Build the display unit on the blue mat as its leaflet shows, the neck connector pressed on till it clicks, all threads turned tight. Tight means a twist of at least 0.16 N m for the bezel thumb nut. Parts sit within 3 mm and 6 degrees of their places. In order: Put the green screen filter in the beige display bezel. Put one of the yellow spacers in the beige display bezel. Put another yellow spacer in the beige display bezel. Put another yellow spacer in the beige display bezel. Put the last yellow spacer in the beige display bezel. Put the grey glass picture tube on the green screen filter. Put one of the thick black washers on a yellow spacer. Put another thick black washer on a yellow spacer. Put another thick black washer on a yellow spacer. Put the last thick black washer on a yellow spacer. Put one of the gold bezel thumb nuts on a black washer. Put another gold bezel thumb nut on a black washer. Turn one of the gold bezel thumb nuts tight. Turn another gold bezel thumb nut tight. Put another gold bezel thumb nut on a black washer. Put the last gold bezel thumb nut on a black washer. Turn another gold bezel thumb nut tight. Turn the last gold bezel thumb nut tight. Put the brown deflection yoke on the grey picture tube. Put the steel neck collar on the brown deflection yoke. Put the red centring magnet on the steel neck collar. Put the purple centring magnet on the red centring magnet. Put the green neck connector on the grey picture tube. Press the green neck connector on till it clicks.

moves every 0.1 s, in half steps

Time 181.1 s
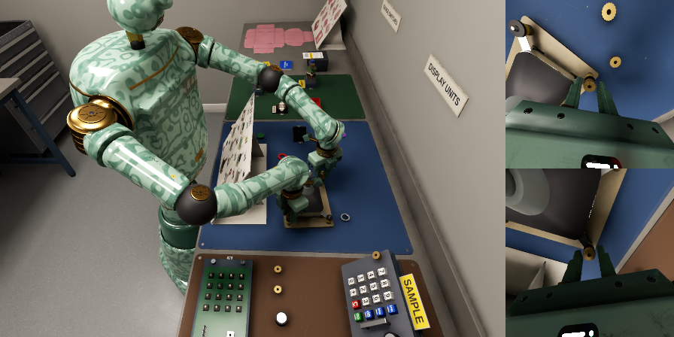C546 R520703387499600499552500414028e463628348 L553702429500600500590500544028e511632487

hold
hold
R498500502500456500500 L498500500500458500500
R498500502500412500500 L498500500500416500500
R498498500500398500500 L498498500500402500500
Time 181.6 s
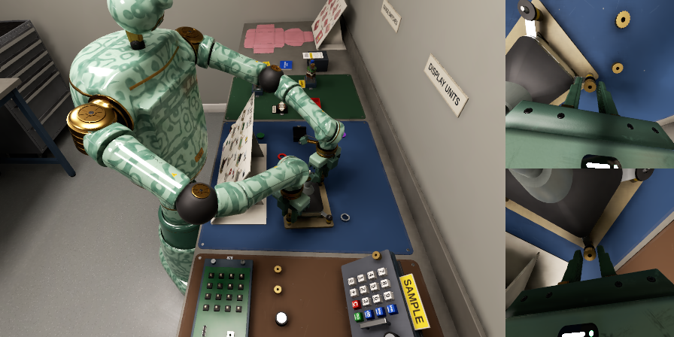C546 R520703387499600499576500435028e464627348 L553702429500600500572500570028e511632487

R500498500500396500500 L500498502500402500500e502490500
R500498500500396500500 L500498502500402500500
R500500500500394500500 L498498500500400500500
R498500500500396500500 L498500500500400500500
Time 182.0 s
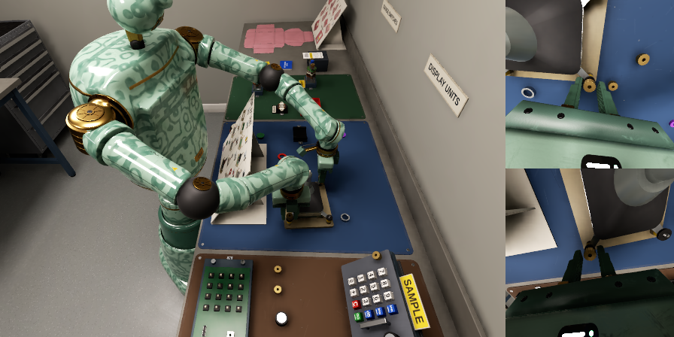C546 R520703387500600499600500510028e465623348 L553702429500600500504500600028e511630486

R498498500500398500500 L500500500500404500500
R500498500500396500500 L500498500500404500500e504488500
R500498502500396502500 L498498500500402500500
R500498500500398500500 L500498502500402500500
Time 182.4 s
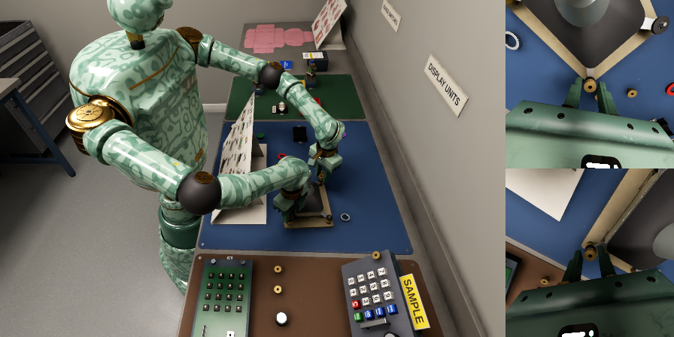C546 R520703387499600499571501571028e466619349 L554702429500600499443501582028e512629486

R498498500500396500500 L500498502500400500500
R498498500500396500500 L498498500500402500500
R498500502500396500500 L498500500500402500500
R500500500500398500500 L498500500500402500500e502488496
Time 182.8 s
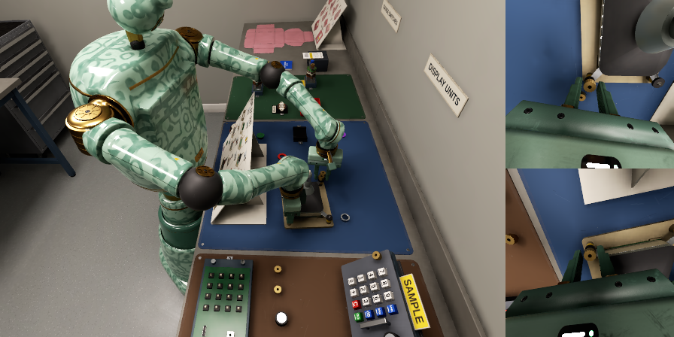C546 R520703387500600499490501599028e467617349 L553702429500600499401500512028e512628487

R500498500500400500500 L498498500500404500500
R498498500500418500500 L500498500500422500500
R498500500500442502490 L500500500500446500490
R500498500500468502500 L498498500500470500500
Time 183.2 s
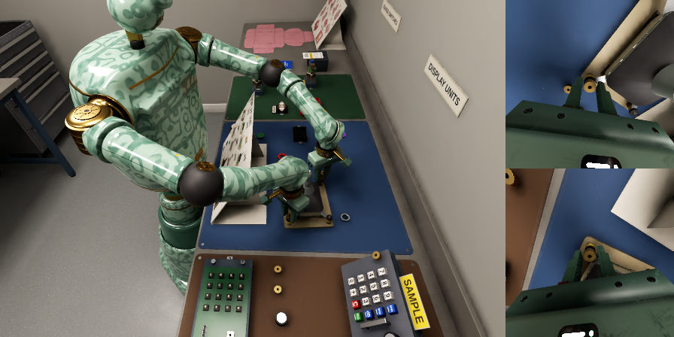C546 R520703387499600499434500575027e468614350 L554702429500600499411500454020e512626486

R500498500500490500500
hold
R500498502500508498500 L498498500500508500500
R500498502500544498497 L498498500500542500500
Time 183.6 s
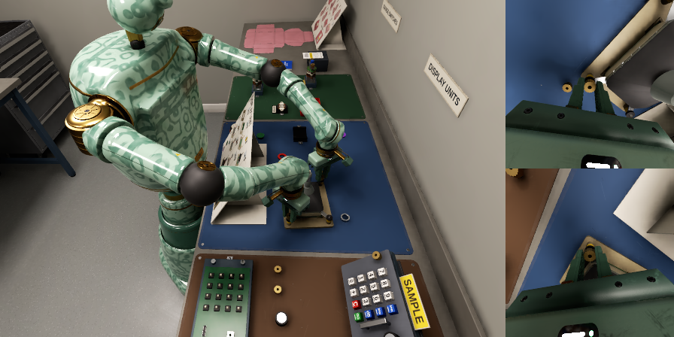C546 R520703387499600499432500573021e468614350 L554702429500600499412500453020e512626486

R500498500500582500500 L498498500500580500500
R498498500500602500500 L498498500500596500500
R498498500500606500500 L498498502500598500500
R498498500500604498500 L500498502500598500500e500502500
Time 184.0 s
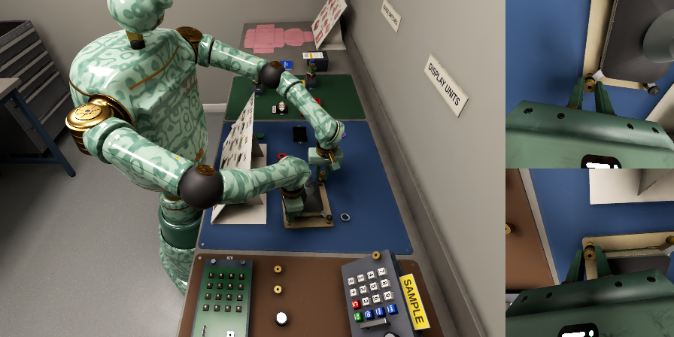C546 R520703387499600499485501599020e467617349 L553702429500600499400500507020e512628487

R498498500500604498500 L500498500500600500500
R498498500500604500500 L500498500500598500500
R498498500500604500500 L500498500500598500500
R498498500500604500500 L500498502500598500500
